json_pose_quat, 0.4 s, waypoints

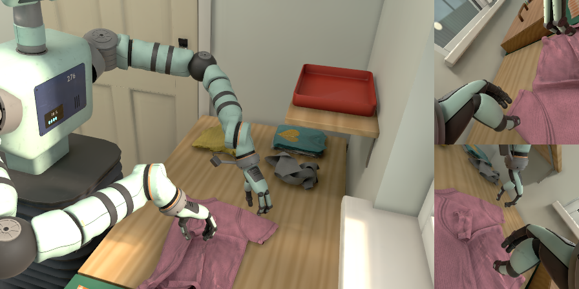R 497 -95 83, 2 -2 -100, 88 47 1, 27, tips 13 20 104, 18 59 105, 3 59 105. L 608 66 70, 2 2 -100, -81 59 -1, 27, tips 13 -20 105, 18 -59 106, 3 -59 105. Base. Camera 719 -689 723, -24 82 -52, 95 30 2
{"right": {"position": [0.497, -0.095, 0.083], "rotation": [0.015, 0.515, 0.857, -0.005], "gripper": 0.027, "thumb": [0.013, 0.020, 0.104], "index": [0.018, 0.059, 0.105], "middle": [0.003, 0.059, 0.105]}, "left": {"position": [0.608, 0.066, 0.070], "rotation": [0.014, -0.455, 0.890, 0.002], "gripper": 0.027, "thumb": [0.013, -0.020, 0.105], "index": [0.018, -0.059, 0.106], "middle": [0.003, -0.059, 0.105]}, "base": [0.000, 0.000, 0.000]}

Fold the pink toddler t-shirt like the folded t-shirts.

{"right": {"position": [0.437, -0.004, 0.086], "rotation": [0.028, 0.307, 0.951, -0.008]}, "left": {"position": [0.578, 0.089, 0.067], "rotation": [0.028, -0.262, 0.965, 0.005], "thumb": [0.013, -0.019, 0.105], "middle": [0.003, -0.060, 0.105]}}
